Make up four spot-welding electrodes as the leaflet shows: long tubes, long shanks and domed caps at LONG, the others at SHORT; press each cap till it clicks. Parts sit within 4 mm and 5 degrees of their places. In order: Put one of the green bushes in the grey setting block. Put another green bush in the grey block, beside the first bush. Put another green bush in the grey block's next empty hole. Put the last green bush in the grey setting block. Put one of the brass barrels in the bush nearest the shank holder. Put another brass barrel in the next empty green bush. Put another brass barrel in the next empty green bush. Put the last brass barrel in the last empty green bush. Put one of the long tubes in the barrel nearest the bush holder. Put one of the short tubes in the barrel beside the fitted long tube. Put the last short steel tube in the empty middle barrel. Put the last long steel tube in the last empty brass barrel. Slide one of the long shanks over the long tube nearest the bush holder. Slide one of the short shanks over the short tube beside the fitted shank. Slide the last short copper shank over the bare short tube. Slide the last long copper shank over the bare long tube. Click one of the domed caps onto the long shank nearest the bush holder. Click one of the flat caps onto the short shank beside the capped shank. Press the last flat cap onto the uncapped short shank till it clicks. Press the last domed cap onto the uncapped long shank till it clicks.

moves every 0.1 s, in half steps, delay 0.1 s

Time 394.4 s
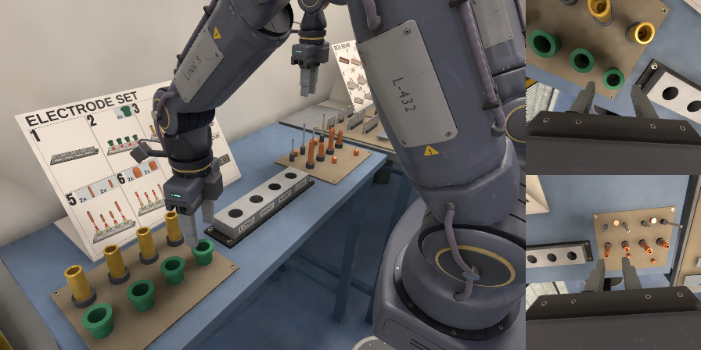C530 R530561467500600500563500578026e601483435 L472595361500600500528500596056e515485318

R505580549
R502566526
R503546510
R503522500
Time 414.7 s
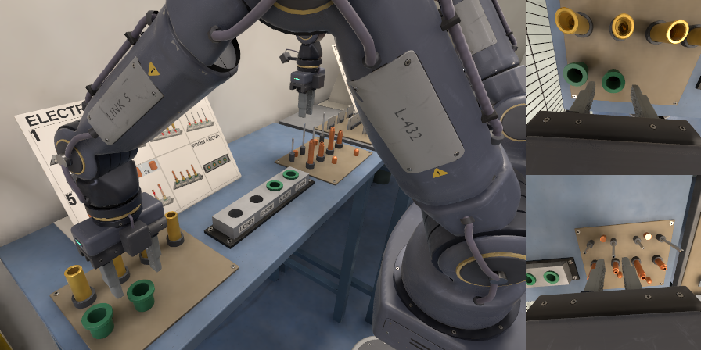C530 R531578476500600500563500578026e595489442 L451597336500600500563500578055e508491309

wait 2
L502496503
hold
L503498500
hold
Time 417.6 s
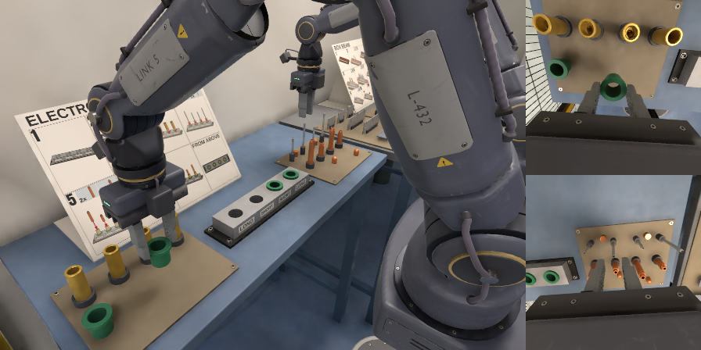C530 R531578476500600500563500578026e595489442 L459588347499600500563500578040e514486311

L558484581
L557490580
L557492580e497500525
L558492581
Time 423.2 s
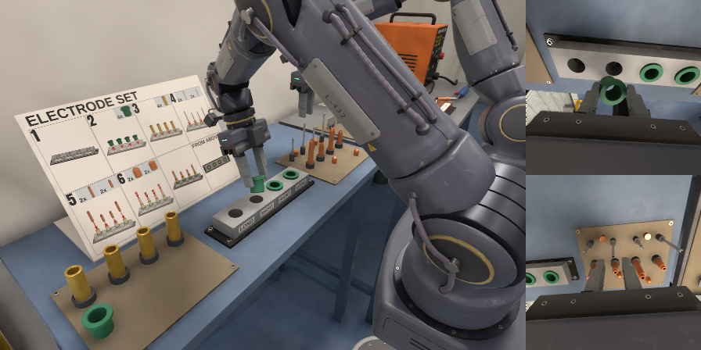C530 R531578476500600500563500578026e595489442 L497591401527594478563500578040e506498348

L503500498490500487500
hold
L500498497
hold
L500500497501500502500
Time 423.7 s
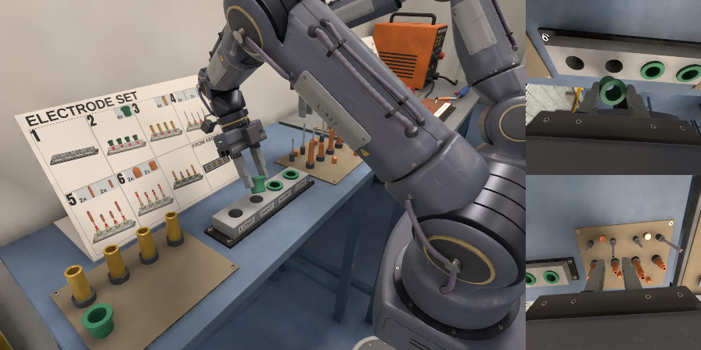C530 R531578476500600500563500578026e595489442 L497591400534590472563500578040e504503352

L496502495512498506500
L491506492526496510500
L490506487531494511500
L490506487531494511500
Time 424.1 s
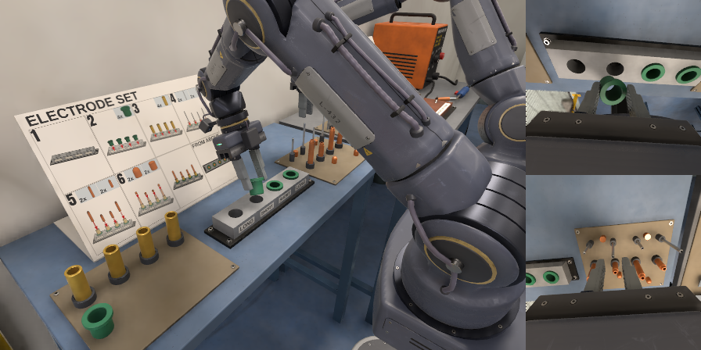C530 R531578476500600500563500578026e595489442 L496592400531593482562495578040e504499347

L490506490533496513500
L490506490533496513500
L489504489533496513500
L489504489531496514500
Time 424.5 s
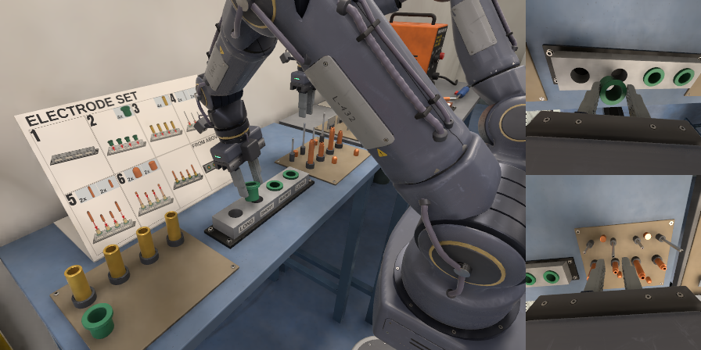C530 R531578476500600500563500578026e595489442 L493594397521597509560480577040e506492330

L491506489526496510500
L493506491521496507500
L495510494
L500510497
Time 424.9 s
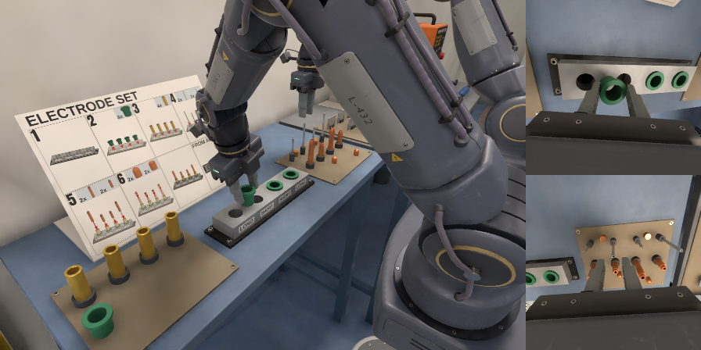C530 R531578476500600500563500578026e595489442 L491596395514595527560470574040e507491323

L503508498500500500500
hold
hold
hold
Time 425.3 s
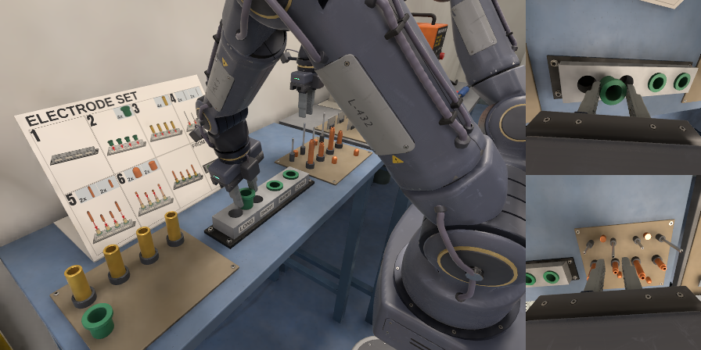C530 R531578476500600500563500578026e595489442 L491597395514595528560470574040e507491323

L502500499500500500516
hold
hold
hold
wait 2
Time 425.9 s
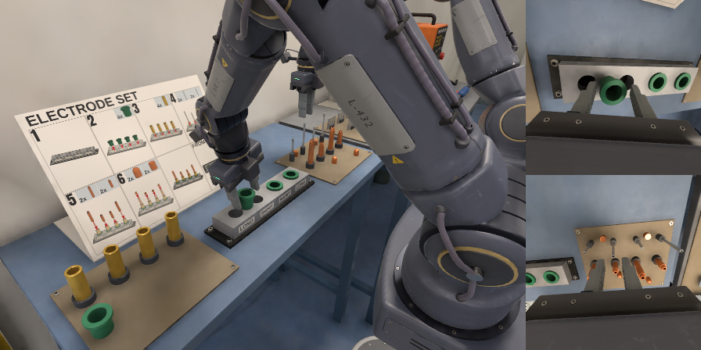C530 R531578476500600500563500578026e595489442 L491597395514595528560470574056e507491323

L502496499498500501500
L502496499489502506500
L500494497480502510500
L502492499476500511500
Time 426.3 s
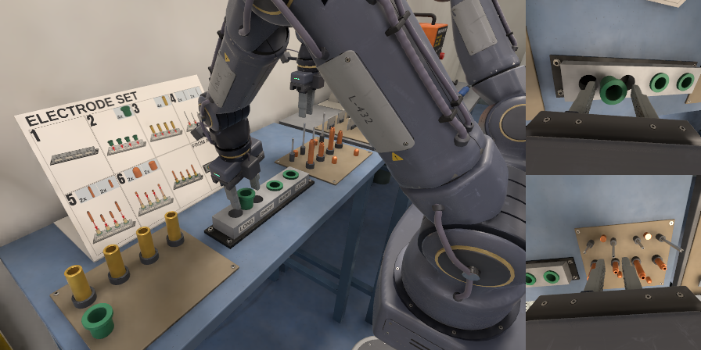C530 R531578476500600500563500578026e595489442 L491597395511597522561476575056e508491325

L500492497475500514500
L499492496475502514500
L500492497477502513500
L500494497
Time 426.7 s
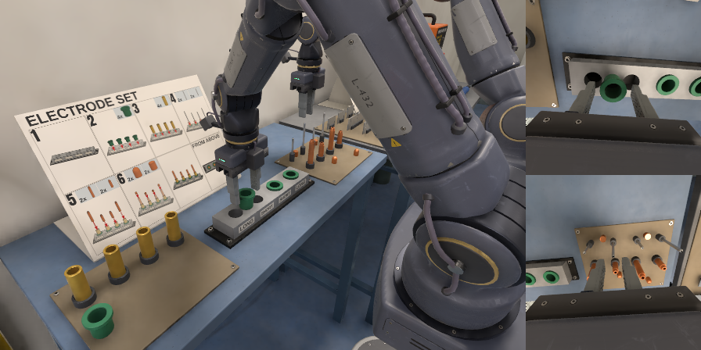C530 R531578476500600500563500578026e595489442 L490595394501600502563498578056e513488336

L500496497497500502500
hold
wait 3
L504500499
hold
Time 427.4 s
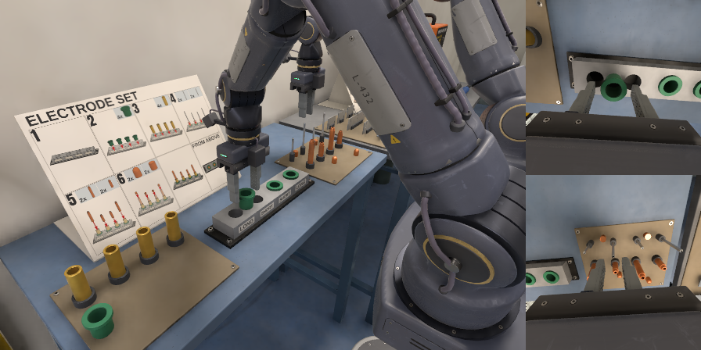C530 R531578476500600500563500578026e595489442 L490595394500600500563500578056e513488336

L503500500
hold
hold
hold
L502498499499500498472
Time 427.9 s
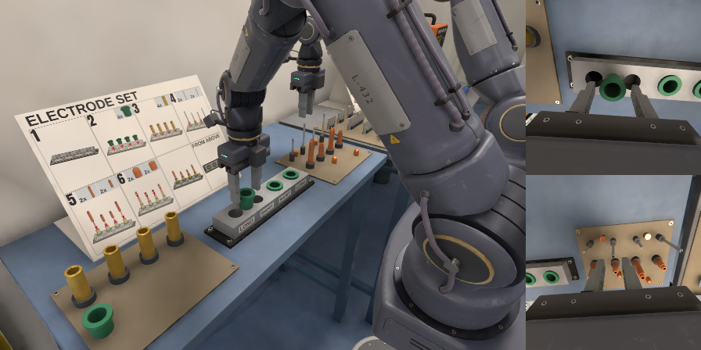C530 R531578476500600500563500578026e595489442 L490595394500600500563500578056e513488336

hold
hold
hold
hold
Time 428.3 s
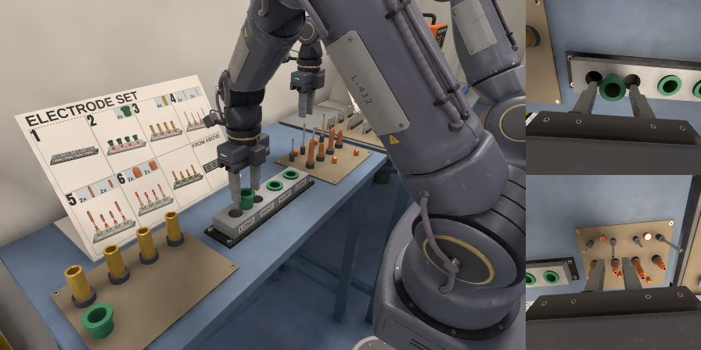C530 R531578476500600500563500578026e595489442 L490595394500600500563500578041e513488337

hold
L502492499
L502480499
L509474508
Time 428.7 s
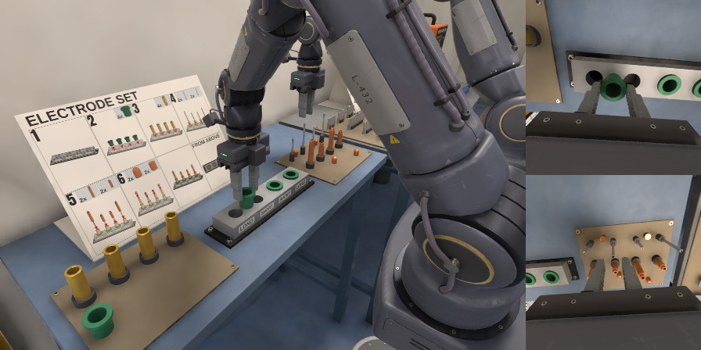C530 R531578476500600500563500578026e595489442 L490593394500600500563500578040e513488336

L520478522
L525486529
L524494527
L516498518
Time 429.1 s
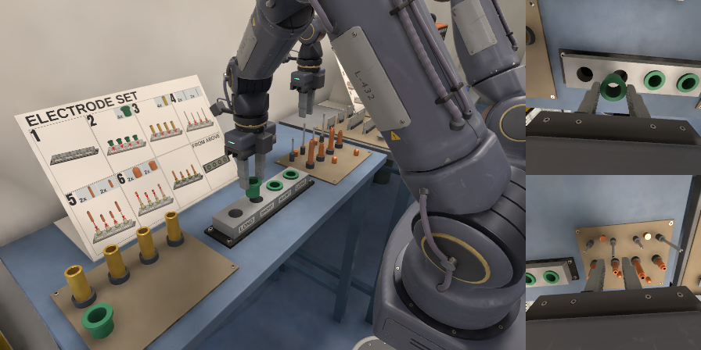C530 R531578476500600500563500578026e595489442 L495590400500600500563500578040e515487338

L511498507
hold
L502500499
hold
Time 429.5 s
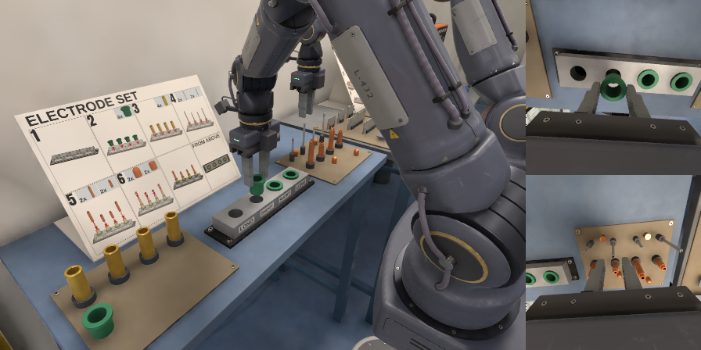C530 R531578476500600500563500578026e595489442 L496590401500600500563500578040e515487339

L499506498
L500516497
L502522499
L500520500
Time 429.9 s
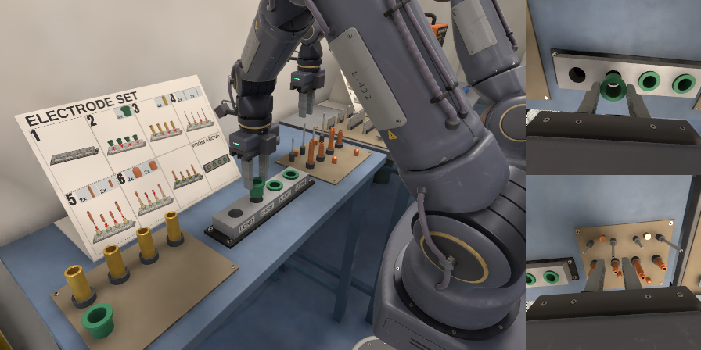C530 R531578476500600500563500578026e595489442 L496594401500600500563500578040e514488341

L499516498
L502516499501500502500
L502518499e489510506
L502522499
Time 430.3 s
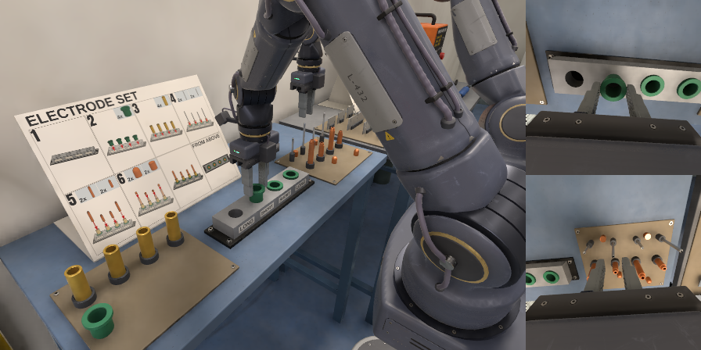C530 R531578476500600500563500578026e595489442 L496598401500600500563500578040e513490342

L502526499
L502524499
L502516499
hold
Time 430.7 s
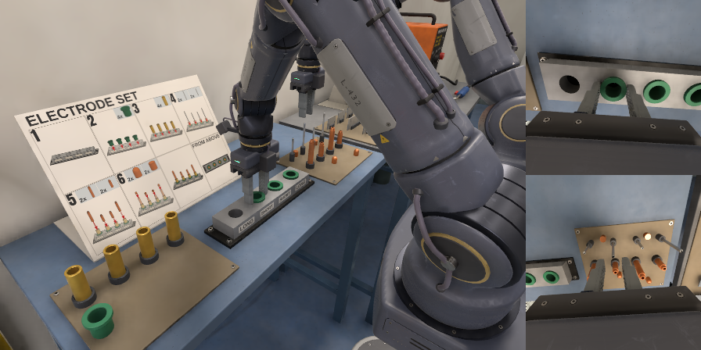C530 R531578476500600500563500578026e595489442 L496603401500600500563500578040e511492344

hold
L500500497500500500515
hold
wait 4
L502500499
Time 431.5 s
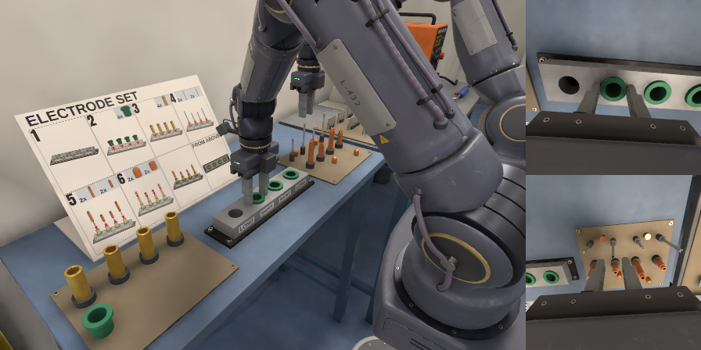C530 R531578476500600500563500578026e595489442 L496603401500600500563500578049e511492344

hold
L502498499
L502482499
L500462497
L491446485
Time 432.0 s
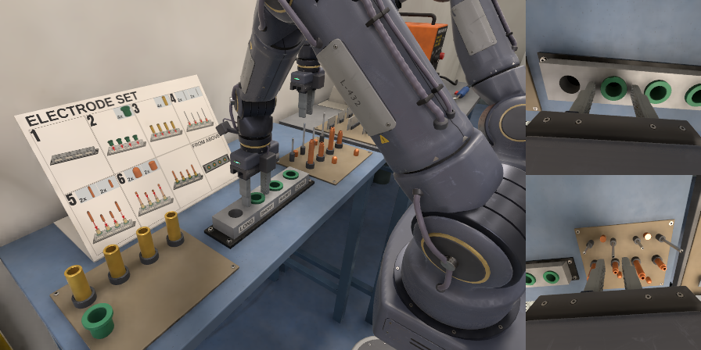C530 R531578476500600500563500578026e595489442 L496600401500600500563500578055e512490342

L477438467
L462450448
L455466436
L450482425
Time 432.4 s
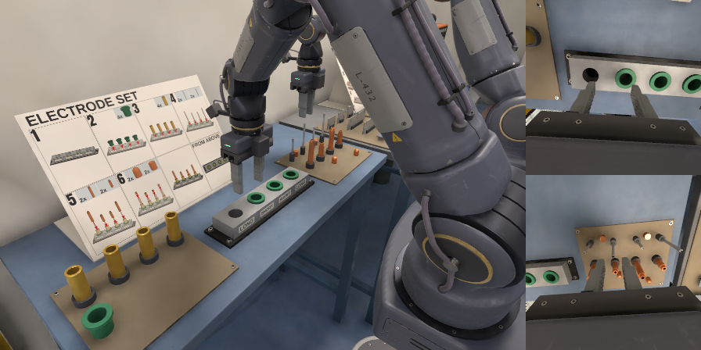C530 R531578476500600500563500578026e595489442 L491590394500600500563500578055e514487334

L442490419
L439494415
L439496415
L438498414
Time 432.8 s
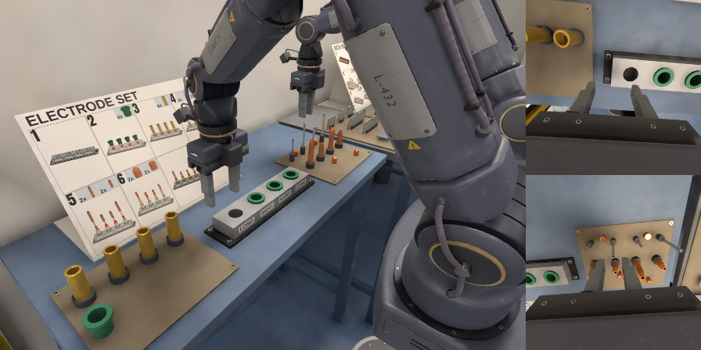C530 R531578476500600500563500578026e595489442 L476587375500600500563500578055e515485321

L439500415
L440500413
L439498415
L438498414
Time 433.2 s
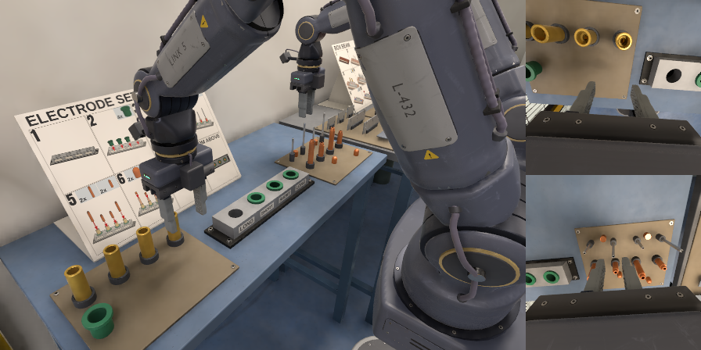C530 R531578476500600500563500578026e595489442 L464587359500600500563500578055e514486315

L440500413
L441504414
L439508415
L443518420
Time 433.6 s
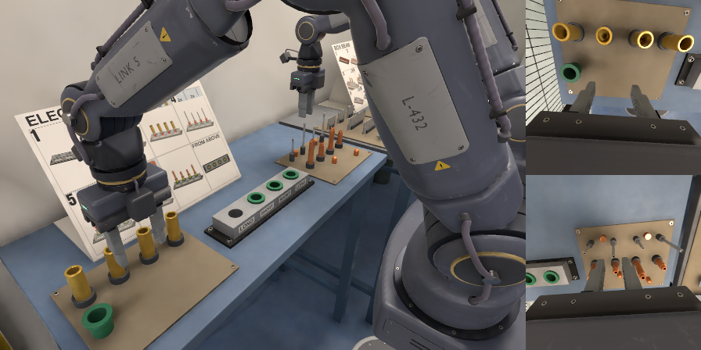C530 R531578476500600500563500578026e595489442 L449588337500600500563500577055e510490309

L452530428
L468534452e469530486
L483534475e477524490
L497520492
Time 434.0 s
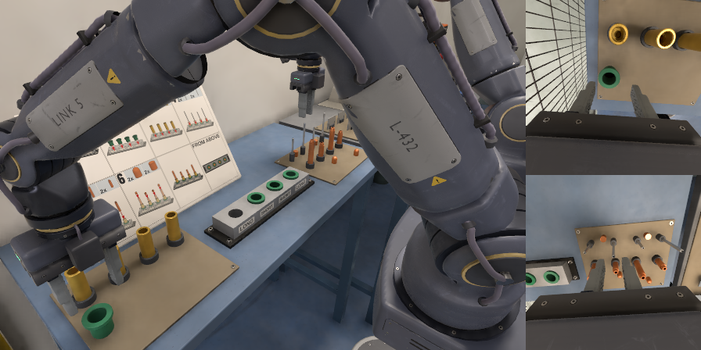C530 R531578476500600500563500578026e595489442 L439595324500600500563499578055e503496306

hold
hold
hold
hold
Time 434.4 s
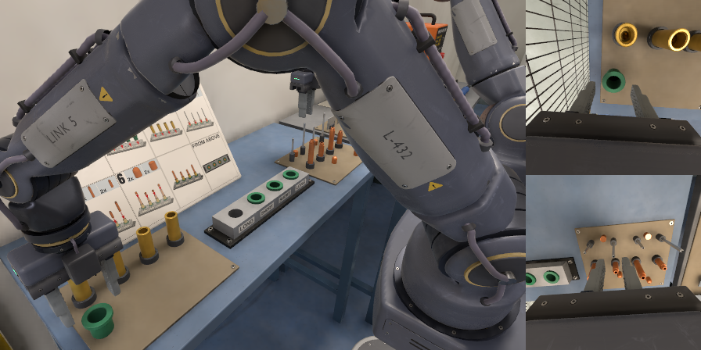C530 R531578476500600500563500578026e595489442 L439596324500600500563500578055e503496306

hold
hold
L501496502
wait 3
L502512499
